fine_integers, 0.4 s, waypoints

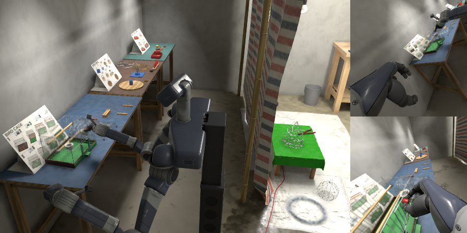R 709 -374 205, 83 -13 -54, -9 -99 11, 4, tips 15 33 124, 16 59 125, 7 45 63, -10 43 56, -22 41 51. L 521 319 260, 31 -28 -91, -67 61 -42, 57, tips 14 -11 124, 24 -83 125, 7 -82 125, -10 -41 66, -21 -39 60. Base. Camera -141 1236 1185, 15 -88 -46, -99 -17 -1
70882,-37368,20546,26430,-424,14268,393,1535,3320,12433,1595,5886,12533,675,4539,6280,-993,4330,5565,-2165,4130,5104,52077,31905,26045,-11780,26636,-5817,5691,1445,-1064,12446,2400,-8293,12526,686,-8217,12503,-983,-4070,6633,-2108,-3924,5970,0,0,0

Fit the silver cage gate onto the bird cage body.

71115,-36910,20330,26078,-26,13930,17,1615,4130,12168,1751,5056,12210,673,4539,6269,-1007,4360,5538,-2122,4086,5118,52053,31954,26042,-11766,26766,-5619,5791,1455,-1042,12447,2398,-8311,12527,693,-8268,12504,-986,-4066,6577,-2081,-3928,5981,-1,-11,0
